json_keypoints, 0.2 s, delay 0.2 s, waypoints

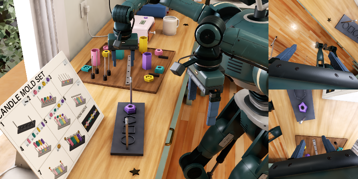R 473 -180 174, -3 -13 -99, 98 -21 -1, 57. L 381 336 284, 0 0 -100, 0 -100 0, 110. Base. Camera 733 1017 786, -21 -83 -51, -97 24 0
{"right": {"points": [477.0, -165.0, 293.3, 435.3, -172.0, 174.5, 510.8, -188.4, 174.1]}, "left": {"points": [380.6, 336.1, 404.5, 380.7, 270.9, 284.6, 380.6, 400.9, 284.3]}, "base": [0.0, 0.0, 0.000]}

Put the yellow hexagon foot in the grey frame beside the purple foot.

{"right": {"points": [475.5, -229.9, 293.1, 434.3, -236.7, 174.1, 510.4, -249.9, 173.6]}, "left": {"points": [380.5, 335.3, 404.6, 380.6, 270.2, 284.7, 380.5, 400.2, 284.6]}, "base": [0.0, 0.1, 0.000]}
